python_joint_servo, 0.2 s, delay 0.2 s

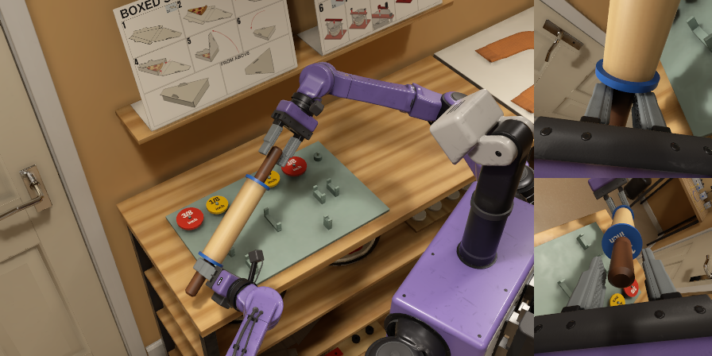R joints 77 48 117 85 104 82 -137, 575 -108 263, 3 86 -51, 56 40 72, 46. L joints 86 56 67 122 -30 64 29, 586 154 110, 95 -19 -27, -32 -46 -82, 27. Torso joints 754. Base. Camera -110 776 1365, 43 -54 -73, -81 -59 -4
right.servo_j([1.341, 0.832, 2.036, 1.484, 1.811, 1.437, -2.389])
right.gripper.move(0.046)
left.servo_j([1.493, 0.982, 1.170, 2.124, -0.525, 1.122, 0.505])
left.gripper.move(0.027)
torso.move(0.754)
base.move(0.000, 0.000, 0.000)

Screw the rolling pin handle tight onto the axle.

right.servo_j([1.330, 0.836, 2.047, 1.491, 1.808, 1.435, -2.629])
right.gripper.move(0.021)
left.servo_j([1.489, 0.986, 1.173, 2.128, -0.533, 1.120, 0.520])
left.gripper.move(0.017)
